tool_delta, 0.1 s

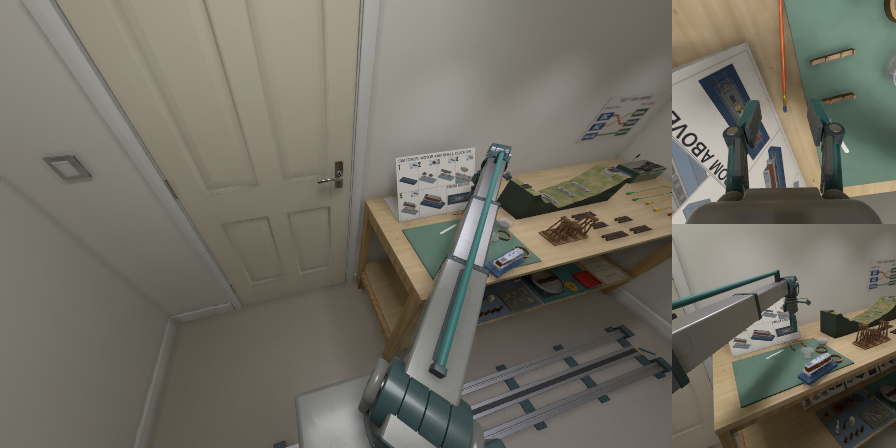R 655 651 843, 2 100 0, 0 0 -100, 50. Base. Camera 756, 0 70 72, 100 0 0

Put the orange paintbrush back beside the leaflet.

done
